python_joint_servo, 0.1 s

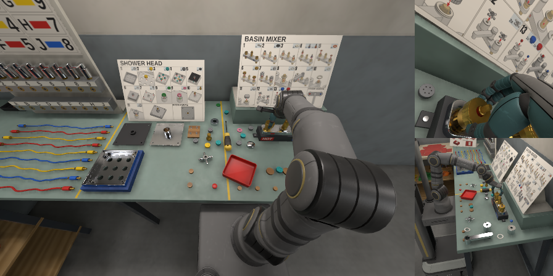R joints 37 -2 20 111 -10 36 17, 474 -132 888, -1 1 -100, 88 -47 -1, 31, tips 12 18 104, 20 62 105, 4 61 105. Torso joints 363. Base. Head 0 50. Camera 16 158 1331, 64 0 -77, 0 -100 0
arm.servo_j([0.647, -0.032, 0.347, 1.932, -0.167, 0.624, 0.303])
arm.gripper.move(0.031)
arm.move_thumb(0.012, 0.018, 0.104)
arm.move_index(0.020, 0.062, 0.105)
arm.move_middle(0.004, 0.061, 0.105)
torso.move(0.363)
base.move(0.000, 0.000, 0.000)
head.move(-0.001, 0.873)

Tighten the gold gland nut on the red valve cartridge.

arm.servo_j([0.566, 0.056, 0.438, 1.840, -0.647, 0.918, 1.196])
arm.gripper.move(0.016)
arm.move_thumb(0.015, 0.042, 0.097)
arm.move_index(0.018, 0.050, 0.103)
arm.move_middle(0.004, 0.050, 0.102)
